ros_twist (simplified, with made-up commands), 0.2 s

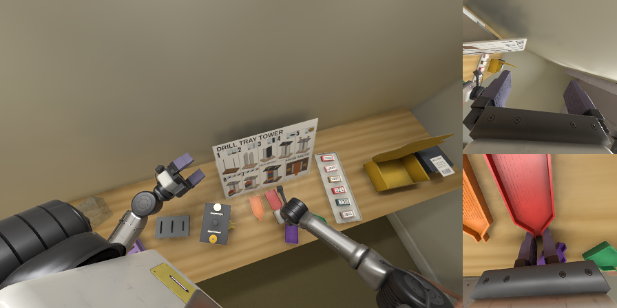R 385 -122 19, 0 0 -100, 84 -53 0, 15. L 293 236 317, 96 -26 4, 3 27 96, 94. Base. Camera 208 33 866, 32 22 -92, 56 -83 0

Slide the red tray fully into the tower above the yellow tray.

right_twist: {linear: {x: 0.093, y: -0.052, z: 0.063}, angular: {x: 0.00, y: 0.00, z: 0.77}}
right_gripper: {position: 0.000}
left_twist: {linear: {x: 0.000, y: 0.000, z: 0.000}, angular: {x: 0.00, y: 0.00, z: 0.00}}
left_gripper: {position: 0.094}
cmd_vel: {linear: {x: 0.000, y: 0.000}, angular: {z: 0.00}}
